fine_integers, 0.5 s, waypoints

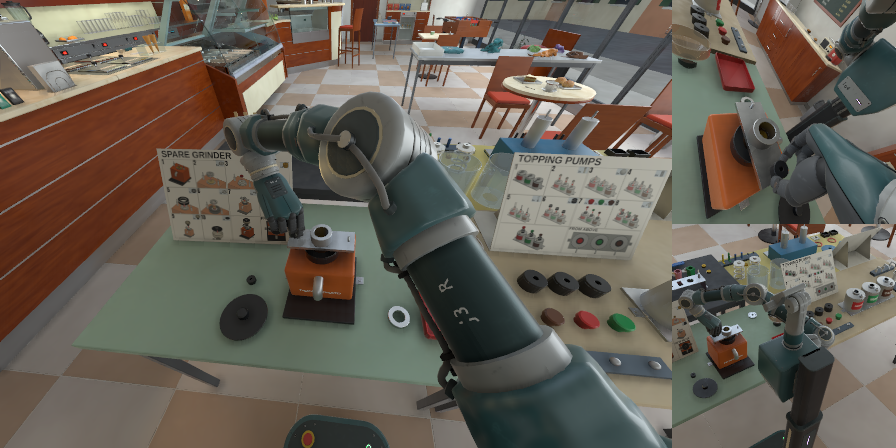R 480 144 210, -1 -1 -100, -75 -66 1, 10, tips 16 29 124, 16 63 125, 6 45 63, -10 43 56, -22 41 51. Base. Head 6 46. Camera 134 9 602, 69 7 -72, 10 -99 0
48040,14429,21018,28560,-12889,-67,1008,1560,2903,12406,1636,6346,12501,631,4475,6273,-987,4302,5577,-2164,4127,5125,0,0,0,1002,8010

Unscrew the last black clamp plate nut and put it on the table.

47979,14466,21057,28568,-12885,-51,0,1768,4613,11899,1804,4708,11992,628,4428,6298,-1020,4247,5588,-2106,4063,5132,0,0,0,1002,8005
